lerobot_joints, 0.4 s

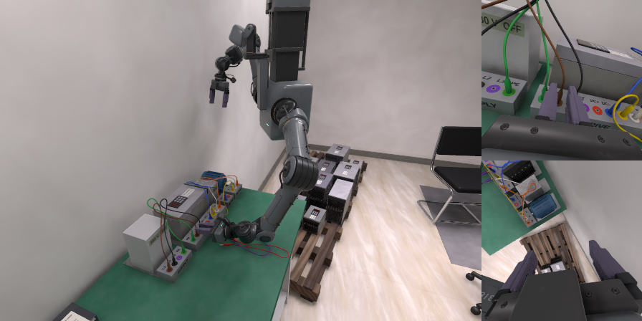R joints -1 141 46 139 -53 48 146, 313 -185 483, 18 5 -98, 61 -79 7, 94. L joints 53 75 -122 95 51 14 -104, 460 378 91, 82 -52 -22, -52 -85 6, 19. Torso joints 513. Base. Camera 417 1217 817, -14 -88 -45, -99 17 -2
{"right_j1.pos": -0.6, "right_j2.pos": 141.0, "right_j3.pos": 46.3, "right_j4.pos": 138.5, "right_j5.pos": -52.7, "right_j6.pos": 48.0, "right_j7.pos": 145.8, "right_grip.pos": 100, "left_j1.pos": 52.5, "left_j2.pos": 74.5, "left_j3.pos": -122.0, "left_j4.pos": 94.6, "left_j5.pos": 51.0, "left_j6.pos": 14.1, "left_j7.pos": -104.3, "left_grip.pos": 21, "t1.pos": 513.2, "forward.pos": 0.0, "left.pos": 0.0, "turn_left.pos": 0.0}

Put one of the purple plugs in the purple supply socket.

{"right_j1.pos": -0.6, "right_j2.pos": 141.1, "right_j3.pos": 46.3, "right_j4.pos": 138.5, "right_j5.pos": -52.7, "right_j6.pos": 48.0, "right_j7.pos": 145.8, "right_grip.pos": 100, "left_j1.pos": 60.1, "left_j2.pos": 92.1, "left_j3.pos": -117.0, "left_j4.pos": 111.1, "left_j5.pos": 29.1, "left_j6.pos": 14.1, "left_j7.pos": -79.7, "left_grip.pos": 26, "t1.pos": 513.1, "forward.pos": 0.0, "left.pos": 0.0, "turn_left.pos": 0.0}
